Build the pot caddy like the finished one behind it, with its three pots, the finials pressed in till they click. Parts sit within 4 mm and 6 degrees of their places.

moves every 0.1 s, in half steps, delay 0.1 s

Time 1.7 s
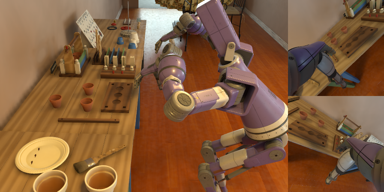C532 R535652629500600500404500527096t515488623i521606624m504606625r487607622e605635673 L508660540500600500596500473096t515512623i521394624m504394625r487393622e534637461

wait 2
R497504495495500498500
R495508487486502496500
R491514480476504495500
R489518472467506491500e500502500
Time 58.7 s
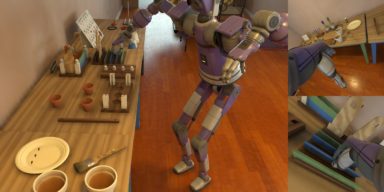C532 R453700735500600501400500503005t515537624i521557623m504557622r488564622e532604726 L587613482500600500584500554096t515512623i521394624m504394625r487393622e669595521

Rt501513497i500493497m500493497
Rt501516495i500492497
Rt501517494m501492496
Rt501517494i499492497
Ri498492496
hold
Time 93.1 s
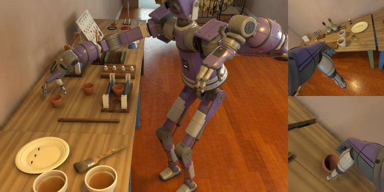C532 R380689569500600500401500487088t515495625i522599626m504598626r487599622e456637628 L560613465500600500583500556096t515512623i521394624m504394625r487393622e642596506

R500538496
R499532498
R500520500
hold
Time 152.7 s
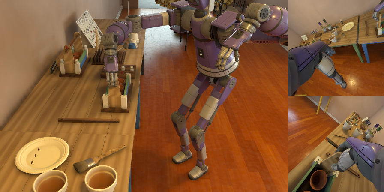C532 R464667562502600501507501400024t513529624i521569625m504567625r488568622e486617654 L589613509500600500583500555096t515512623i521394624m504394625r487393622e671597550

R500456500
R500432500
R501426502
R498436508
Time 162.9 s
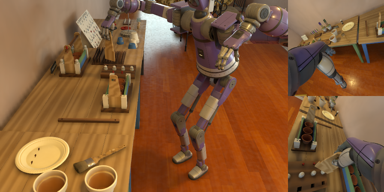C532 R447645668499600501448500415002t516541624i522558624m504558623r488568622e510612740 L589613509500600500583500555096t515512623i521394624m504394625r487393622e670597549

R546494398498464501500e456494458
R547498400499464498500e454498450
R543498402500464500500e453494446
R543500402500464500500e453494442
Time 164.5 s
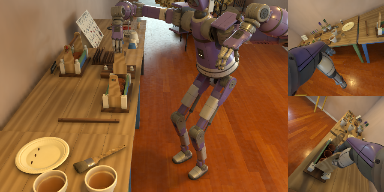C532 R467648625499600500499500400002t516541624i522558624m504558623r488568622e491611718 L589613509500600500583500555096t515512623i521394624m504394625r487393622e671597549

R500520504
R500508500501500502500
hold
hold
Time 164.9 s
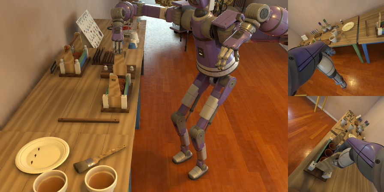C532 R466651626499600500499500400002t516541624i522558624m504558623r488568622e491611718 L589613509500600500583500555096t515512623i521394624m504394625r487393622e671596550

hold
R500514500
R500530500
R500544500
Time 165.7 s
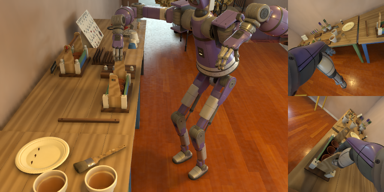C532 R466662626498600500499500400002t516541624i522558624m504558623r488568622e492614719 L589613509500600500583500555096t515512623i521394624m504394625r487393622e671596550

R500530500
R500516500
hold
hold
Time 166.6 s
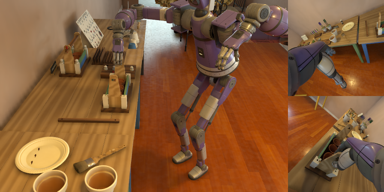C532 R466668626498600500499500400011t514536623i521562624m505562622r488568622e492616719 L589613509500600500583500555096t515512623i521394624m504394625r487393622e671596550

Rt497494501i501505501m499505502
Ri501502501m499502502
Ri500501501m499500502
Rt499501500
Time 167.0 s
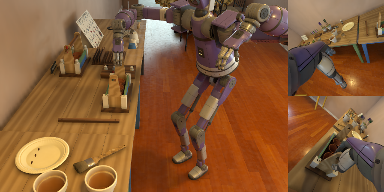C532 R466668626498600500499500400024t512529624i521567625m505568624r488568622e492616719 L589613509500600500583500555096t515512623i521394624m504394625r487393622e671596550

hold
hold
R500480500t504492500i500505500m500505500r500505500
R500458500t504491500i500506500m500506500r500506500
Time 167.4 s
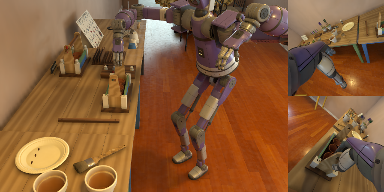C532 R466668626498600500499500400023t511530624i521567625m504567625r488568622e492616719 L589613509500600500583500555096t515512623i521394624m504394625r487393622e671596550

R500434500
R500426500e498472497
R496432505
R488452516
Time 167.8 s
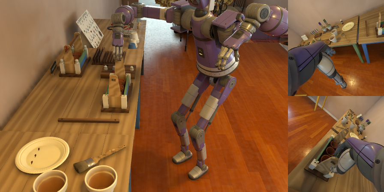C532 R466656626498600500499500400037t515521624i521573625m504573625r487573622e492613719 L589613509500600500583500555096t515512623i521394624m504394625r487393622e671596550

R473474538501502497500
R459494558500506496500
R451524572500512496500
R449552577499516494500
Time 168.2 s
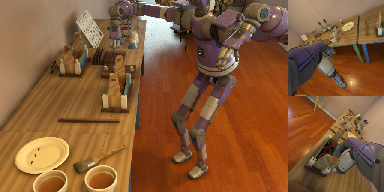C532 R461649633500600500497500400037t515521624i521573625m504573625r487574622e493611722 L589613509500600500583500555096t515512623i521394624m504394625r487393622e671596550

R455568574500520491500
R456576573500522491500
R456580573501522493500
R456578573499520494500
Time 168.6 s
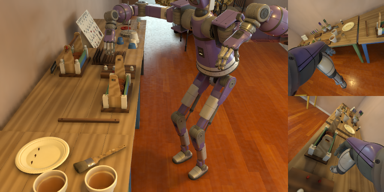C532 R452662648505600499484500401037t515521624i521573625m504573625r487574622e498614729 L589613509500600500583500555096t515512623i521394624m504394625r487393622e671596550

R456576573498520492500
R456572573498520492500
R461568566499518494500
R466562558500516496500
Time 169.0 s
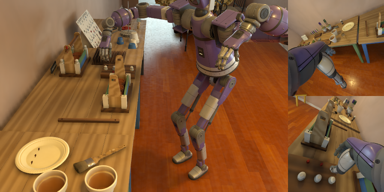C532 R443677663511599497470500405037t515521624i521573625m504573625r487574622e501617731 L589613509500600500583500555096t515512623i521394624m504394625r487393622e671596550

R477550541499512498500
R485532522
R494518510500502500500
R498506504
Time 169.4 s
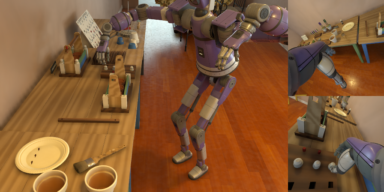C532 R438688672513599495462500408037t515521624i521573625m504573625r487574622e501620731 L589613509500600500583500555096t515512623i521394624m504394625r487393622e671596550

Re497492499
hold
hold
hold
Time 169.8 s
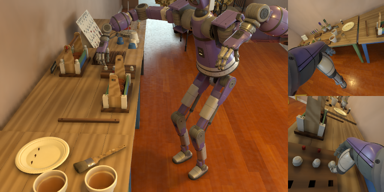C532 R438689672512599495462500408037t515521624i521573625m504573625r487574622e500619730 L589613509500600500583500555096t515512623i521394624m504394625r487393622e671596550

R500518500
R500534500
R500540500499500498500
R500532500
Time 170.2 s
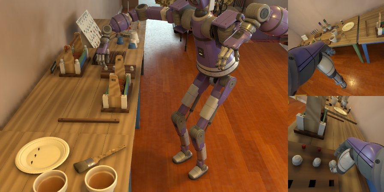C532 R438692672513599495462500408037t515521624i521573625m504573625r487574622e500620730 L589613509500600500583500555096t515512623i521394624m504394625r487393622e671596550

R500520500
hold
hold
hold
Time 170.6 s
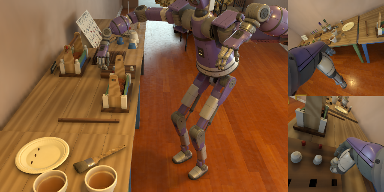C532 R438697672513599494462500408037t515521624i521573625m504573625r487574622e499622728 L589613509500600500583500555096t515512623i521394624m504394625r487393622e671596550

Rt501508501i501496501m499496501
Rt500509501i502495500m499493499
Rt500510501i501494500m500492499
Rt501512499i500493499m500492497
Rt502513498i500493499m501493498
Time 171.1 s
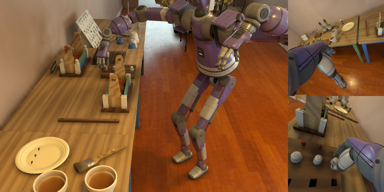C532 R438696672513599494462500408022t515530625i522568625m504566625r487574622e499622728 L589613509500600500583500555096t515512623i521394624m504394625r487393622e671596550

Rt503514497i500493499m500493498
Rt502516496i500493499m501493498
Rt500517495i499493498m501492497
Rt498517495
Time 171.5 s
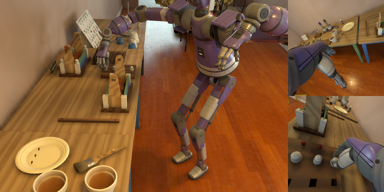C532 R438696673513599494462500408013t518536625i523564625m504564624r487574622e499622729 L589613509500600500583500555096t515512623i521394624m504394625r487393622e671596550

Rt497518494
Rt496518494
Rt497518494
R500498500
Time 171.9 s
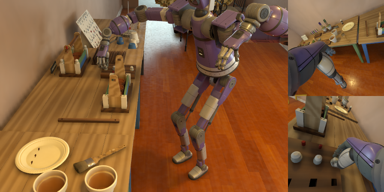C532 R438696673513599494462500408013t516536625i522564625m504564624r487574622e499622729 L589613509500600500583500555096t515512623i521394624m504394625r487393622e671596550

R500488500
R499474498
R499470498
R500472500
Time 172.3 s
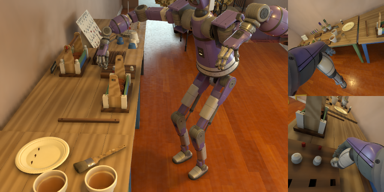C532 R438693672513599494462500408013t515536625i522564625m504566625r487574622e499621729 L589613509500600500583500555096t515512623i521394624m504394625r487393622e671596550

hold
R500496500
hold
hold
R502490483
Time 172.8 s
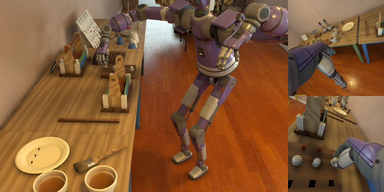C532 R438691672513599494462500408013t514536625i522564625m504566625r487574622e500620730 L589613509500600500583500555096t515512623i521394624m504394625r487393622e671596550

R503480464500498500500
R503474436
R503476416501498502500
R503478400501498502500
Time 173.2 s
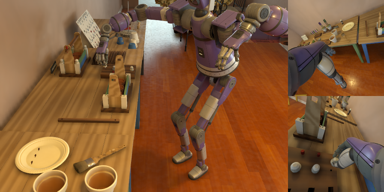C532 R438687666513599494462500407013t514536625i522564625m504566625r487574622e498620728 L589613509500600500583500555096t515512623i521394624m504394625r487393622e671596550

R502478393e464496449
R501480392500496500500
R501482389
R500484390
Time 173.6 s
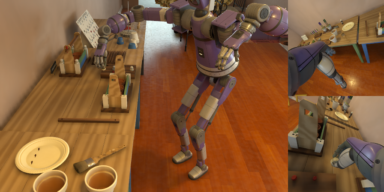C532 R438683644513599495464500407013t514536625i522564625m504566625r487574622e492619718 L589613509500600500583500555096t515512623i521394624m504394625r487393622e671596550

R500484390499498503500
R498484391499496503500
R497486389e476494413
R492488389501498502500e477494403
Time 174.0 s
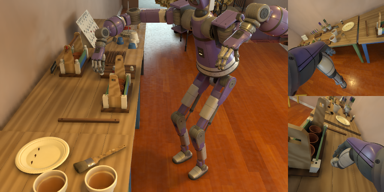C532 R438680622512599496466500406013t514536625i522564625m504566625r487574622e485620703 L589613509500600500583500555096t515512623i521394624m504394625r487393622e671596550

R489488387501498502500e484496394
R491492390501496502500e492502389
R491486390e500500387
R505490391499498503500e507500390
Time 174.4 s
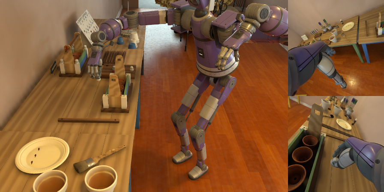C532 R436677599512599497468501405013t514536625i522564625m504566625r487574622e482619681 L589613509500600500583500555096t515512623i521394624m504394625r487393622e671596550

R521492396499498503500e511500406
R541488398e514494423
R555494407500498500500e516494436
R559494418499496503500e514492451
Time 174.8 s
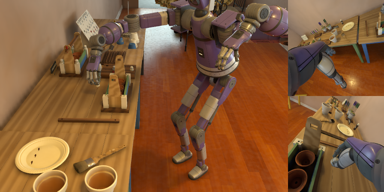C532 R440675577511599497470500405013t514537625i522564625m504566625r487574622e484619661 L589613509500600500583500555096t515512623i521394624m504394625r487393622e671596550

R552504434e512496461
R535512457
R519518480
R506514494
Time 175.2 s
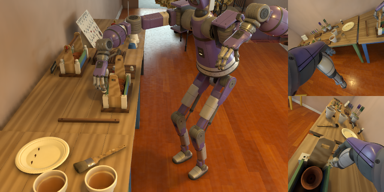C532 R451676563510599497471500404013t514537625i522564625m504566625r487574622e487618652 L589613509500600500583500555096t515512623i521394624m504394625r487393622e671596550

R503506498
hold
R500500500
hold
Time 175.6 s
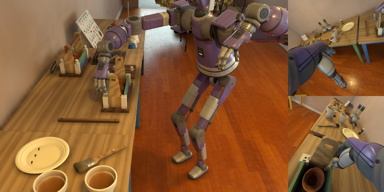C532 R452677562510599496471500404013t514537625i522564625m504566625r487574622e487619652 L589613509500600500583500555096t515512623i521394624m504394625r487393622e671596550

hold
R501506502502500499500
R499510503503498498500
R499512503
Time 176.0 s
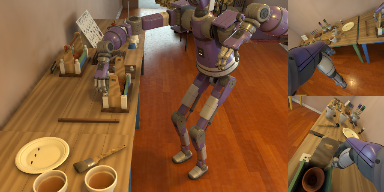C532 R451678563511599497471500404013t514537625i522564625m504566625r487574622e487619652 L589613509500600500583500555096t515512623i521394624m504394625r487393622e671596550

R500512500
R500508500
hold
hold
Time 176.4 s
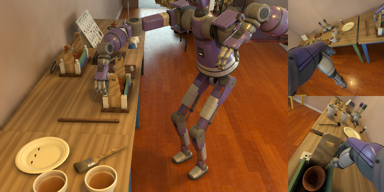C532 R451680563511599498472501404013t514537625i522564625m504566625r487574622e488621651 L589613509500600500583500555096t515512623i521394624m504394625r487393622e671596550

hold
R500508500
R500516500
R500520500
R500522500
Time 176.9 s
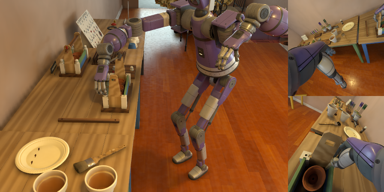C532 R451681563511599498472501404013t514536625i522563625m504566625r487574622e488622650 L589613509500600500583500555096t515512623i521394624m504394625r487393622e671596550

R500528500
R498530501
R499526503
Ri500497499m500493499
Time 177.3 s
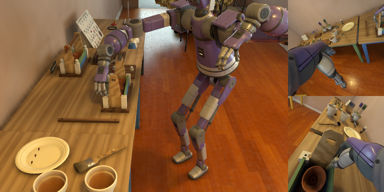C532 R451683562511599497472500404012t515536625i522561624m504564623r487574622e488623650 L590613509500600500583500555096t515512623i521394624m504394625r487393622e671596550

Ri499496499m500492499
hold
R498522505
R500512504i500496499m501495499
R501502506
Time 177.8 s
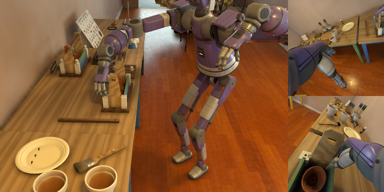C532 R451683562510599496472499404012t515536625i522561624m504564622r487574622e488623650 L590613510500600500583500555096t515512623i521394624m504394625r487393622e671596550

R502500503
hold
hold
hold
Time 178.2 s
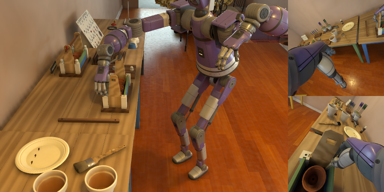C532 R451682562511599498472501404012t515537625i522562624m504566623r487574622e488623650 L589613509500600500583500555096t515512623i521394624m504394625r487393622e671596550

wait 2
Rt497492500i500504500m500504499
Rt498493499i499504500
Rt499494499i499504500m501504499
Rt499491499i500504499m501505499
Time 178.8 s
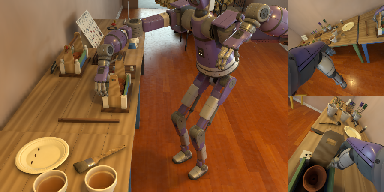C532 R452683563511599498472501404018t513533625i522565624m504568622r487574622e488623650 L589613509500600500583500555096t515512623i521394624m504394625r487393622e671596550

Rt497490500i501505500m500507501
Rt497493500i500505501m499505502
Ri499503501m499501502
Rt499500500i499501501m499500502
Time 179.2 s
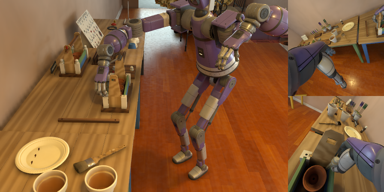C532 R452683563511599498472501404035t511523624i522570624m505575623r487574622e488623650 L589613509500600500583500555096t515512623i521394624m504394625r487393622e671596550

hold
hold
R500480500t505498500i500502500m500498500
R500462500
R498450504
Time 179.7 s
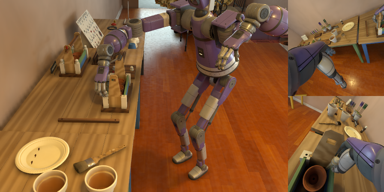C532 R452682563511599498472501404036t511523624i521572625m504575625r487574622e488622650 L589613509500600500583500555096t515512623i521394624m504394625r487393622e671596550

R498458513t501499500
R496470534e483474542
R494484559
R488498585
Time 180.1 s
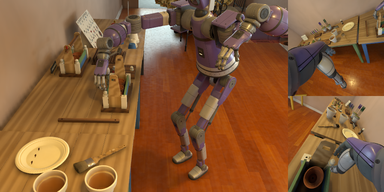C532 R451673565511599498472501404037t515521624i521573625m504574625r487574622e486617655 L589613509500600500583500555096t515512623i521394624m504394625r487393622e671596550

R488504601499496498500
R489508610499494498500
R491510611499492498500e495502601
R491510613501492497500e502500597
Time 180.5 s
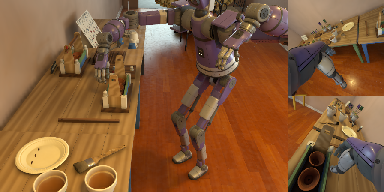C532 R449673585511599498474500403037t515521624i521573625m504574625r487574622e482616675 L589613509500600500583500555096t515512623i521394624m504394625r487393622e671596550

R491510611501492497500e507504590
R493510610501490497500e514508589
R496508610499490498500e517506587
R501506612500492500500
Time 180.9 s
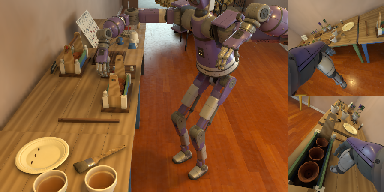C532 R448675608512599498480501402037t515521624i521573625m504573625r487574622e483617695 L589613509500600500583500555096t515512623i521394624m504394625r487393622e671596550

R508506611502492499500
R512506610501492497500
R514512609501492497500
R513516608499492498500
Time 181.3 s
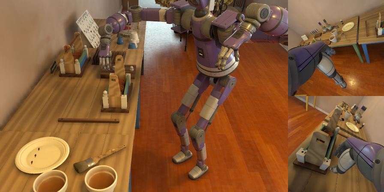C532 R449676631512599499486500401037t515521624i521573625m504573625r487574622e489618713 L589613509500600500583500555096t515512623i521394624m504394625r487393622e671596550

R510522607499492498500
R509528610501492497500
R508530608502492499500
R507532597502492499500
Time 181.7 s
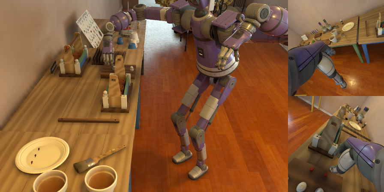C532 R451680653513599499491500400037t515521624i521573625m504573625r487574622e497618726 L589613509500600500583500555096t515512623i521394624m504394625r487393622e671596550

R505532582500494500500
R503530558499496498500
R502524536
R500514516
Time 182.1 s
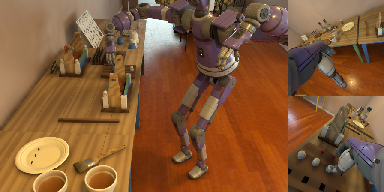C532 R452687670513599499495500400037t515521624i521573625m504573625r487574622e502618733 L589613509500600500583500555096t515512623i521394624m504394625r487393622e671596550

hold
hold
hold
R500518500
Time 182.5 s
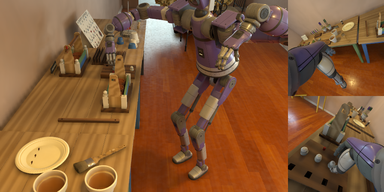C532 R452689672514599499496500400037t515521624i521573625m504573625r487574622e503619733 L589613509500600500583500555096t515512623i521394624m504394625r487393622e671596550

R500536500503500501500e492502491
R500542500
R499532498
R500522500
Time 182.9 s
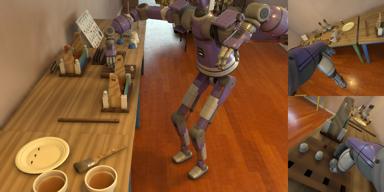C532 R452695672514599500496501400037t515521624i521573625m504573625r487574622e501619732 L589613509500600500583500555096t515512623i521394624m504394625r487393622e671596550

hold
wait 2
Rt501510501i501496501m500496501
Rt501511500i501494500m500493499
Rt501512500i501493500m500493499
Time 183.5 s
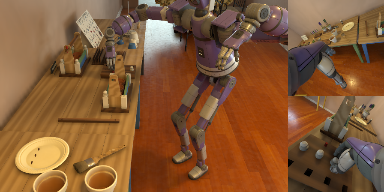C532 R452697672514599500496501400036t515522625i521573626m504573625r487574622e501620731 L589613509500600500583500555096t515512623i521394624m504394625r487393622e671596550

Rt501514498i500492498m500492498
Rt502513498i499492498m500493498
Rt502514497i499493498m500493498
Rt501517495i499493499m500493498
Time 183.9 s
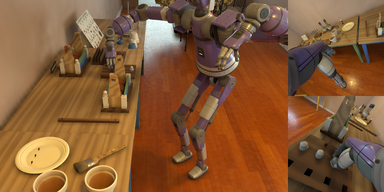C532 R452697672514599500496501400014t517535624i522564625m504565624r487574622e501620731 L589613509500600500583500555096t515512623i521394624m504394625r487393622e671596550

Rt500517495m501493498
Rt498517494m501493497
Rt497518494
Rt496518494
